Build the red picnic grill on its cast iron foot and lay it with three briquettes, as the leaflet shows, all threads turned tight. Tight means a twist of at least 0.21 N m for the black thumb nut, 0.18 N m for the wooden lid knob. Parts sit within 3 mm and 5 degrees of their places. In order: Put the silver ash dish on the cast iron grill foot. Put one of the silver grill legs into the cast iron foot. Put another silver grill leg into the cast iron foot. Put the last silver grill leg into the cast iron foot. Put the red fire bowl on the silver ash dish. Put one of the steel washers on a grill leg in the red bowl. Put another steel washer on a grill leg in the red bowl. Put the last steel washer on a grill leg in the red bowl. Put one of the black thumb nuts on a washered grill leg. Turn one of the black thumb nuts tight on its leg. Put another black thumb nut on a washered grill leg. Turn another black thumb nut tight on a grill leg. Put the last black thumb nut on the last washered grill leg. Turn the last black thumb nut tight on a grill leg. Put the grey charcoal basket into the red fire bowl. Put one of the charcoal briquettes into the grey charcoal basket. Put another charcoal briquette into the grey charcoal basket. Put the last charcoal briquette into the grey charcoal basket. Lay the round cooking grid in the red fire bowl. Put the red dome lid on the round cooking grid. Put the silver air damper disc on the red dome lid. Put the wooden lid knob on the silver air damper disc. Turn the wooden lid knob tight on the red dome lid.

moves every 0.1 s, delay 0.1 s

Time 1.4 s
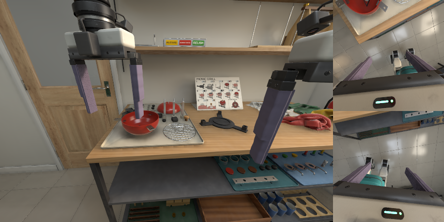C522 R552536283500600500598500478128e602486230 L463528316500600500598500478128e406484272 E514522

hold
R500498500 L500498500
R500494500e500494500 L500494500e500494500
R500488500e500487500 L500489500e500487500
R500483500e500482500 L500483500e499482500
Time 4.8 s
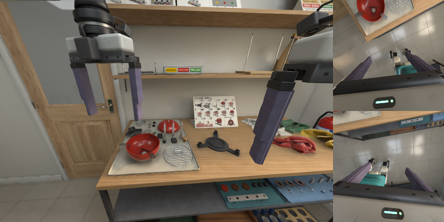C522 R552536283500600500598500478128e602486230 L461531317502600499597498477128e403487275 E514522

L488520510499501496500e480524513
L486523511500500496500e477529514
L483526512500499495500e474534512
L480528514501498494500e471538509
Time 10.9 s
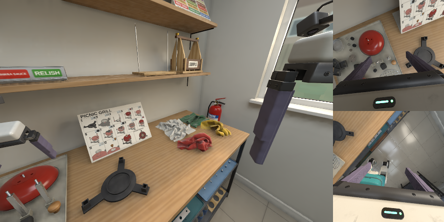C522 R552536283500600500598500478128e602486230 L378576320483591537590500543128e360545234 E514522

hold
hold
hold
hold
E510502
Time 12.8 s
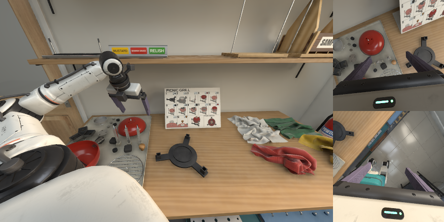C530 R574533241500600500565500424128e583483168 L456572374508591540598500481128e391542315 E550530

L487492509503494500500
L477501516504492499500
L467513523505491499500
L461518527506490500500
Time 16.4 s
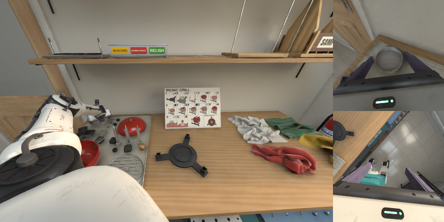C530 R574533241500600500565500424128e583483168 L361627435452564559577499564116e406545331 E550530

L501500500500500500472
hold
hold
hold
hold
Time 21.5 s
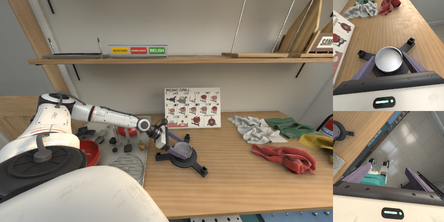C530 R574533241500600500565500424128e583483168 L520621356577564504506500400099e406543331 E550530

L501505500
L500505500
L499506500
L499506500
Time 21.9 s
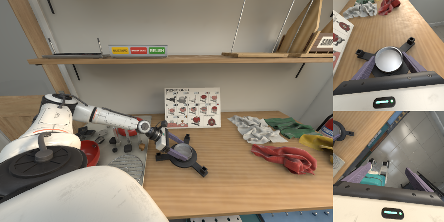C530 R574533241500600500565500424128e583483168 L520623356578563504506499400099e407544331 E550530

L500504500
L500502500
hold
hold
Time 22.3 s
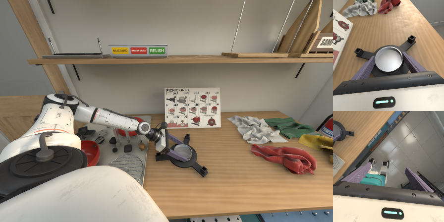C530 R574533241500600500565500424128e583483168 L520625356577563504506499400099e407544332 E550530

hold
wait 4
L500500500500500500511
hold
hold
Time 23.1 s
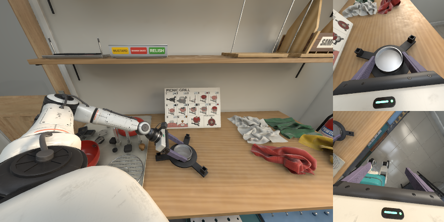C530 R574533241500600500565500424128e583483168 L520625356577563504506500400099e407544332 E550530

hold
hold
hold
L501495499
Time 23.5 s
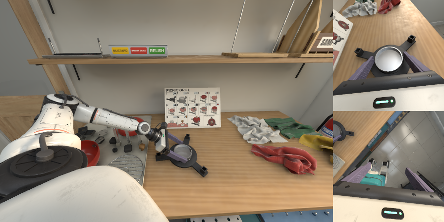C530 R574533241500600500565500424128e583483168 L520625356577563504506499400110e407544332 E550530

L500486499499500501500
L492478502499500505460
L477476507500500512460
L464477511500500517460
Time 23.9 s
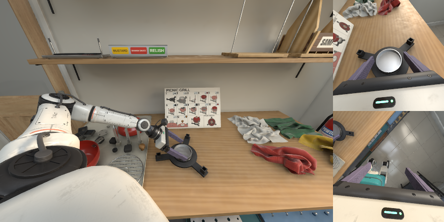C530 R574533241500600500565500424128e583483168 L517618357574568503506499400110e403542328 E550530

L456479514499500518500
L453479514499500518460
L452479514499501518464
L452480514499501518500e496501497
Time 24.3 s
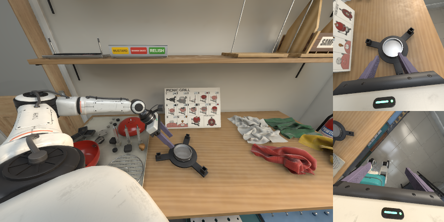C530 R574533241500600500565500424128e583483168 L498608363553585503506500400070e398539323 E550530

L453479514499500518500
L452478514499500518500
L452478514499501519500
L454479514499501518500
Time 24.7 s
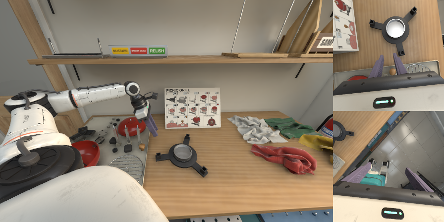C530 R574533241500600500565500424128e583483168 L476598369528596502507500400034e398539323 E550530

L456480513499501517500
L462482510499500515500
L473487507499500511500
L483492505499501507500
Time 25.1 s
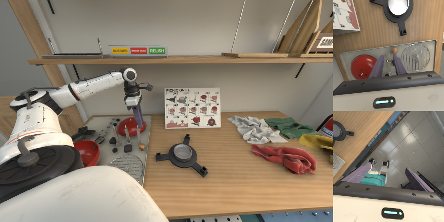C530 R574533241500600500565500424128e583483168 L458590374505600500507500400034e400539325 E550530

hold
hold
hold
L500500500
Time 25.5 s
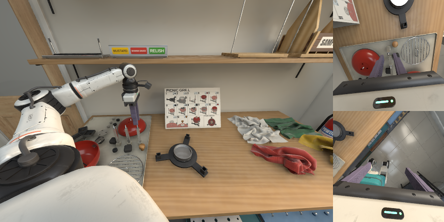C530 R574533241500600500565500424128e583483168 L455588375501600500506500400034e400539326 E550530

L500500500
L500505500500501501500
L499514500501505501500
L499523500501506500500
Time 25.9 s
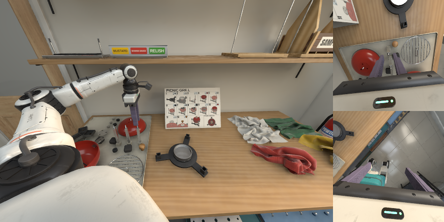C530 R574533241500600500565500424128e583483168 L455591375500600500502500400034e400539325 E550530

L499529500500504500500
L499531500
L500532500
L500529500
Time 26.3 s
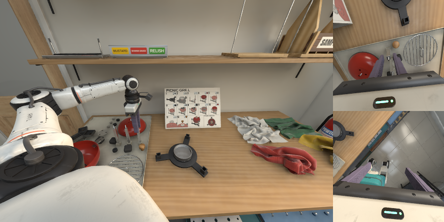C530 R574533241500600500565500424128e583483168 L454605374499600500499500400034e399539324 E550530

L500523500
L500516499
hold
L500501500
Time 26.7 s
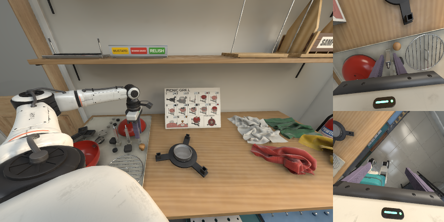C530 R574533241500600500565500424128e583483168 L454612374499600500499500400034e399538324 E550530

hold
L500500501500500500466
hold
hold
hold
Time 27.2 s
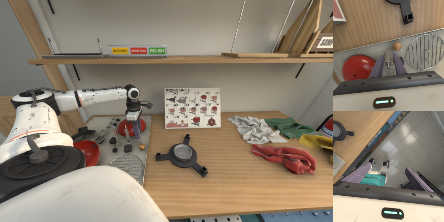C530 R574533241500600500565500424128e583483168 L454612375499600500499500400034e399539324 E550530

hold
hold
hold
hold
L500495500
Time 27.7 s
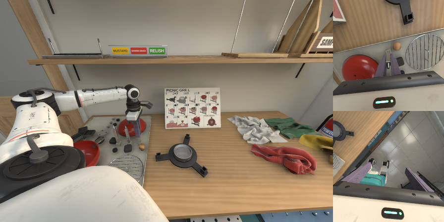C530 R574533241500600500565500424128e583483168 L454612374499600500499500400014e399539324 E550530

L500486500
L500474500e498502499
L500462500e499504500
L508461501500501500500
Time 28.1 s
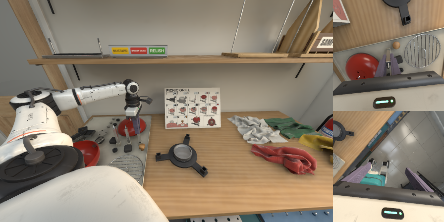C530 R574533241500600500565500424128e583483168 L454601374500600500499500400014e399539324 E550530

L522471503500504500500
L535485506500506501500
L544496508500506500500
L549502508500505500500
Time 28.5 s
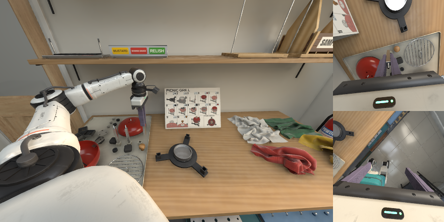C530 R574533241500600500565500424128e583483168 L469593377500600500491500400014e409541333 E550530

L550504508500505500500
L550504508500506500500
L549503509501506499500
L549503509501506499500
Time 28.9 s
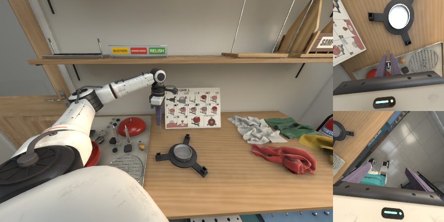C530 R574533241500600500565500424128e583483168 L491595381499600500483499402014e428544343 E550530

L549503508501506499500
L549503508501505500500e546498509
L549503508501505500500
L548504508501506499500
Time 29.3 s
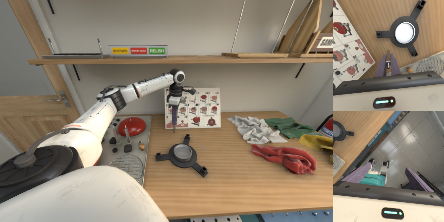C530 R574533241500600500565500424128e583483168 L513596385499600500474500403014e450544348 E550530

L544508508501506499500
L536511507501505500500
L524513505501503500500
L512511503501502499500
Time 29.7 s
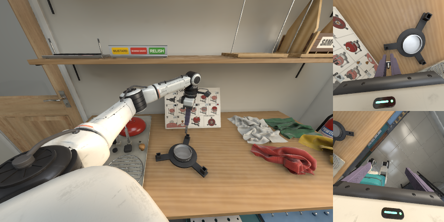C530 R574533241500600500565500424128e583483168 L529601388499600500467500406014e467545347 E550530

L504505501500501499500
hold
hold
hold
hold
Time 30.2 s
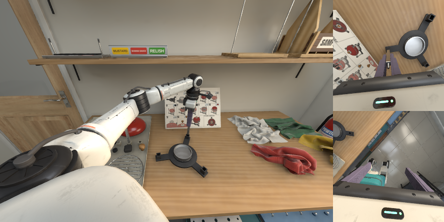C530 R574533241500600500565500424128e583483168 L530602388500600500466500406014e468545347 E550530

L499500500
L499500500
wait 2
L499501500
L499502500
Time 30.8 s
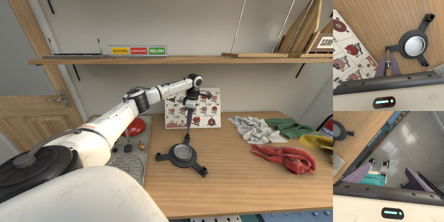C530 R574533241500600500565500424128e583483168 L530602388500600500466500406014e467545347 E550530

L499504500
L499505500
L500505500
L500505500
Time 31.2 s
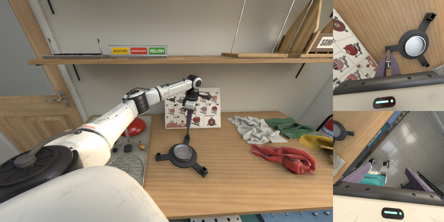C530 R574533241500600500565500424128e583483168 L529604388500600500466500406014e467546347 E550530

L500505500
L499506500
L499506500
L499506500
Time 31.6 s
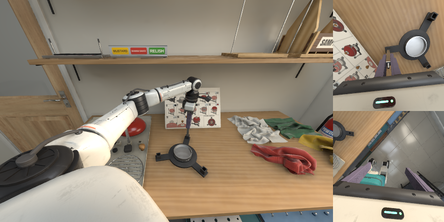C530 R574533241500600500565500424128e583483168 L529607388500600500466500406014e467547347 E550530

L499506500
L499505500
L499505501
L499506501
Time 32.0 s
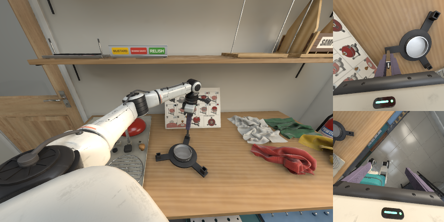C530 R574533241500600500565500424128e583483168 L529609388500600500466500406014e466549347 E550530

L499505500
hold
hold
L499500500500500500516
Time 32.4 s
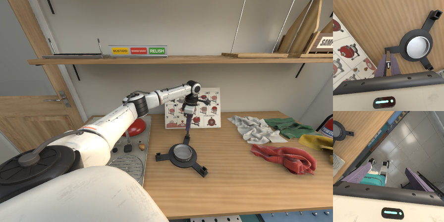C530 R574533241500600500565500424128e583483168 L529611388500600500466500406014e466549347 E550530

hold
L500500500500500501500
hold
L500500500
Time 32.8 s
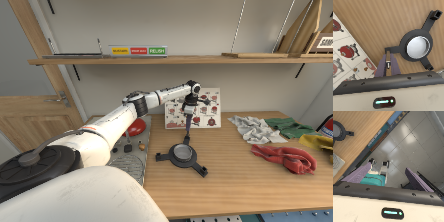C530 R574533241500600500565500424128e583483168 L529611388500600500467500406027e466549347 E550530

hold
L500498500
L500489500
L501478500
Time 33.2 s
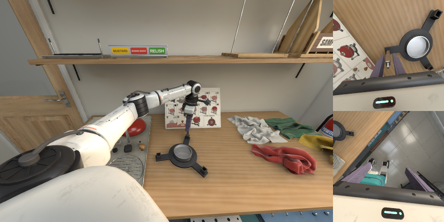C530 R574533241500600500565500424128e583483168 L529610388500600500466500406030e467548347 E550530

L501464500e501482500
L498457499500500500505
L484462498500497500500
L469473496500495500500
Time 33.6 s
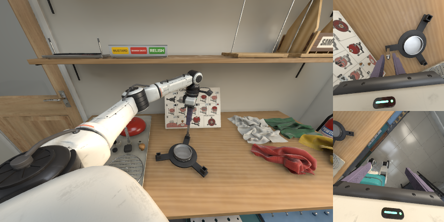C530 R574533241500600500565500424128e583483168 L526592387500600501468501405030e464541347 E550530

L456485494500494500500
L450494493499494500500
L448497492499494500500
L448497492499494500500
